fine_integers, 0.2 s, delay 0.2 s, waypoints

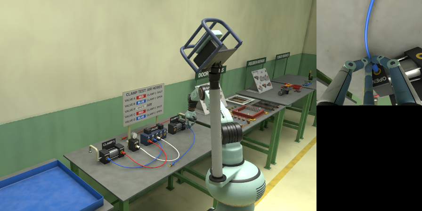R 533 -377 47, 8 1 -100, 82 57 7, 0, tips 0 -4 147, 11 8 146, -7 1 142. Base. Camera -696 1291 932, 65 -68 -32, -72 -70 3
53334,-37699,4727,14314,27237,625,43,0,-450,14712,1053,810,14622,-672,139,14214,0,0,0

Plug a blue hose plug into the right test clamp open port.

53085,-37744,4701,14324,27186,642,1605,0,1502,13396,-1246,-726,12863,894,-500,13117,-62,8,-7
